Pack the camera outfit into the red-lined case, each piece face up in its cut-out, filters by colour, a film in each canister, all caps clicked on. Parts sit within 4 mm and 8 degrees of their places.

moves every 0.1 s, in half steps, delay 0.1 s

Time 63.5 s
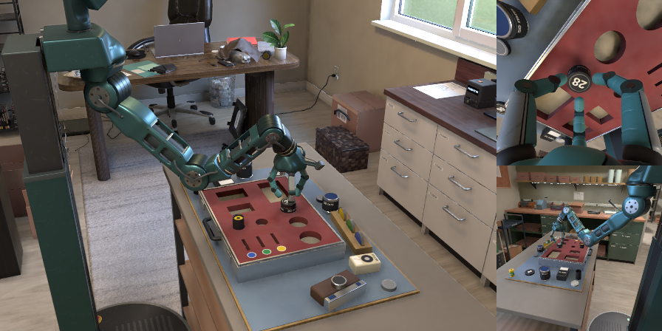C527 R527693582500600500416500445043t500471652i527516652m475515652e459673584

Rt500505500i497498500m504498500
hold
Rt500505500i497498500m504498500
Rt500505500i497498500m504498500
R500500500m504498500
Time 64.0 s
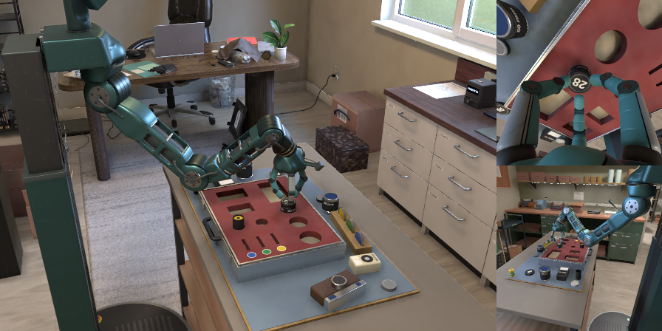C527 R526693583500600500416500445033t500477652i524514652m479512652e459673584

Rt500505500i497498500m504498500
Rt500504500i497498500m504498500
Rt500505500m504498500
R500502500t500505500i497498500m504498500
Rt500505500i497498500m504498500
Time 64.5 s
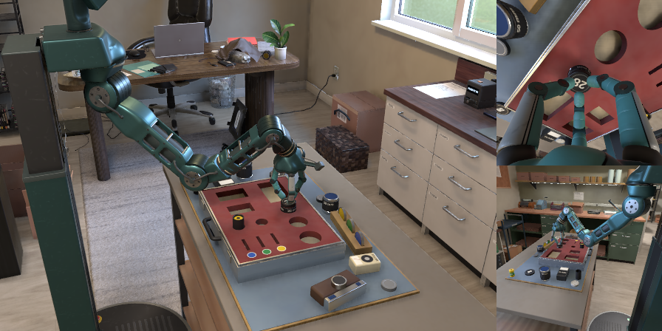C527 R527693583500600500416500445021t500484652i520511652m484509652e459673584

Rt500505500m504498500
Rt500505500i497498500m504498500
Rt500505500i497498500m504498500
Rt500505500i497498500m504497500
R500502500t500505500i497498500m504497500
